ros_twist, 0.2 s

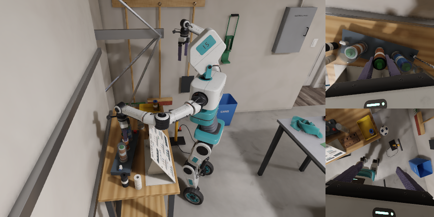R 329 -188 541, 0 0 -100, 0 -100 0, 128. L 464 518 152, 0 0 -100, 74 -68 -1, 42. Base. Camera -220 1298 1105, 36 -74 -57, -89 -45 1

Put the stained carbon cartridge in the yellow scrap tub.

right_twist: {linear: {x: 0.000, y: 0.000, z: 0.000}, angular: {x: 0.00, y: 0.00, z: 0.00}}
right_gripper: {position: 0.128}
left_twist: {linear: {x: 0.000, y: 0.000, z: 0.177}, angular: {x: 0.00, y: 0.00, z: 0.00}}
left_gripper: {position: 0.031}
cmd_vel: {linear: {x: 0.000, y: 0.000}, angular: {z: 0.00}}
